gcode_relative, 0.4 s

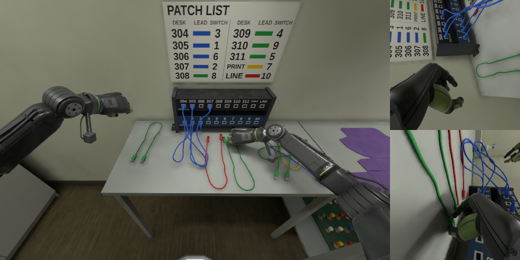R 632 -198 813, 70 10 -71, -14 99 0, 9, tips 15 30 124, 15 65 125, 6 43 74, -10 40 66, -22 40 59. L 593 298 1006, 63 32 -71, -46 89 -1, 15, tips 15 -26 124, 15 -68 125, 7 -43 74, -10 -40 66, -22 -39 59. Base. Head 0 42. Camera 107 0 1349, 75 0 -67, 0 -100 0

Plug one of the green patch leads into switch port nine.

T1 G91 G1 X0.0 Y0.0 Z0.0 A0.0 B0.0 C0.0 S0.0
T1 M100 (thumb) -0.1 5.6 0.1
T1 M100 (index) 0.2 -4.7 0.1
T2 G91 G1 X0.0 Y0.0 Z0.0 A0.0 B0.0 C0.0 S14.9
